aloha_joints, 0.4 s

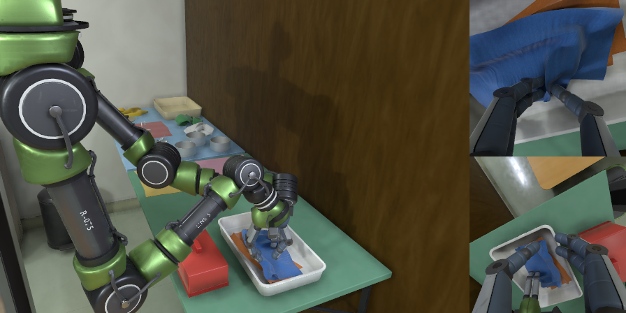R joints -13 4 120 -20 -89 -153, 504 -163 947, -1 0 -100, -94 35 1, 23, tips 0 -21 145, 12 19 147, -12 19 146. L joints -28 36 51 -39 -89 -87, 636 5 827, -1 -1 -100, 43 90 -2, 9, tips 0 14 146, 12 -13 147, -12 -13 147. Torso joints 643. Base. Camera 125 -785 1523, 38 83 -40, 91 -40 3
[-0.484, 0.634, 0.892, -0.682, -1.560, -1.510, 0.07, 0.000, 0.014, 0.146, 0.012, -0.013, 0.147, -0.012, -0.013, 0.147, -0.226, 0.062, 2.099, -0.357, -1.560, -2.669, 0.18, 0.000, -0.021, 0.145, 0.012, 0.019, 0.147, -0.012, 0.019, 0.146, 0.643, 0.000, 0.000, 0.000]

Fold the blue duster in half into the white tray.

[-0.484, 0.634, 0.892, -0.682, -1.560, -1.510, 0.00, 0.000, 0.004, 0.146, 0.012, -0.003, 0.147, -0.012, -0.003, 0.147, -0.226, 0.062, 2.099, -0.357, -1.560, -2.669, 0.18, 0.000, -0.021, 0.145, 0.012, 0.019, 0.147, -0.012, 0.019, 0.146, 0.643, 0.000, 0.000, 0.000]
